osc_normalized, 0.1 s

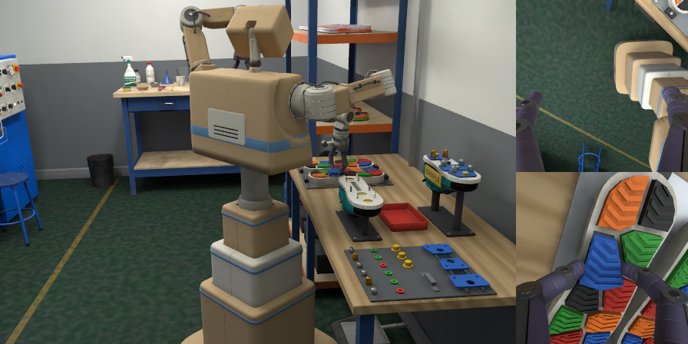R 393 -62 62, 6 16 -99, 31 93 17, 37, tips 0 -26 146, 0 27 146. L 287 373 384, 0 0 -100, 0 -100 0, 126, tips 0 75 146, 0 -74 147. Base. Camera -1117 -1239 649, 65 70 -30, 73 -68 -2

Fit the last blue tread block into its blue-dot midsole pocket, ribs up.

[-0.002, 0.006, -0.003, 0.000, 0.000, 0.000, 0.65, 0.000, 0.000, 0.000, 0.000, 0.000, 0.000, 0.000, 0.000, 0.000, 0.000, 0.000, 0.000, -1.00, 0.000, 0.000, 0.000, 0.000, 0.000, 0.000, 0.000, 0.000, 0.000]
